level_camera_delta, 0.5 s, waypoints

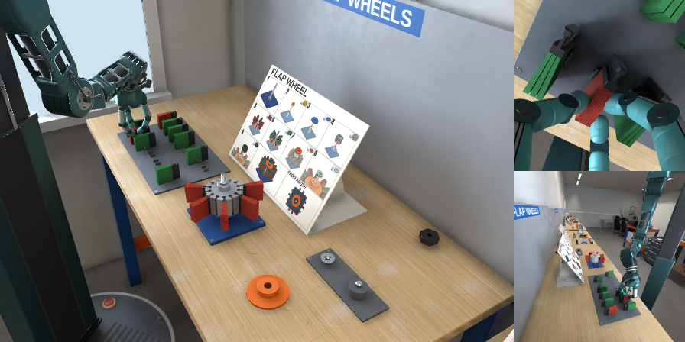R -379 715 1277, 0 100 0, 55 0 -83, 15, tips 0 -20 153, 11 6 152, -12 7 152. Base. Camera 765, 0 56 83, 100 0 0

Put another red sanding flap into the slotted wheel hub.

R502468499500501500485t500513495i490493494m510493494 B500500500
